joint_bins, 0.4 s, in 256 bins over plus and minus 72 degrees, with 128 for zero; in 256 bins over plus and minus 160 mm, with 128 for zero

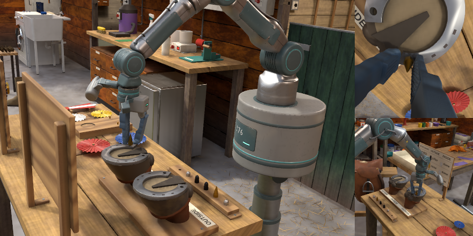R joints -8 48 83 -1 48 139, 665 89 137, 0 -1 -100, 76 -65 1, 22. Torso joints 341. Base. Camera 1004 1180 622, -40 -85 -34, -91 40 5

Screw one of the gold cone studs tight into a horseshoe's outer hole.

127 129 126 128 129 53 63 128 128 128 128
